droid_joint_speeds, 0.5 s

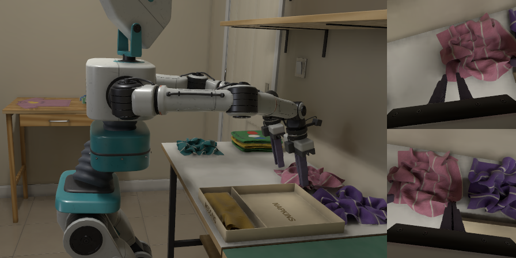R joints 94 19 -108 58 -88 67 -140, 661 -164 37, 25 0 -97, -1 -100 0, 2. L joints 88 1 -96 42 84 -72 36, 664 39 39, 25 -4 -97, -12 -99 1, 28. Torso joints 308. Base. Camera -30 -1318 513, 23 94 -23, 97 -23 5

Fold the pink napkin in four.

[0.00, 0.00, 0.00, 0.01, 0.00, 0.00, 0.00, 1.00, -0.06, 0.01, 0.01, -0.02, 0.00, 0.05, -0.23, 0.78, 0.000, 0.000, 0.000, 0.000]
